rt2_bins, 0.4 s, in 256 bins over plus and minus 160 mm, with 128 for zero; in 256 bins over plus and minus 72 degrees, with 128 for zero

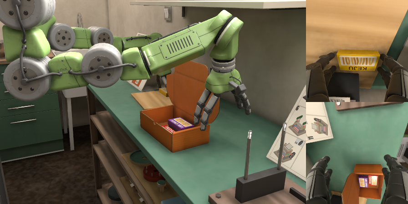R 562 -300 150, 17 16 -97, -99 4 -16, 126, tips 18 -74 147, 18 74 146, -18 74 147, -18 -74 146. L 713 356 31, 26 -2 -97, 5 100 0, 110, tips 19 63 147, 18 -63 147, -18 -62 147, -18 62 147. Base. Camera 62 -959 470, 38 87 -32, 92 -40 -1

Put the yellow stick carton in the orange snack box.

0 128 128 128 128 128 128 0 128 128 128 128 128 128 128 128 128 128 128 128 128 128 128 128 128 128 88 128 118 127 128 141 127 128 139 127 128 115 128 128 128 128
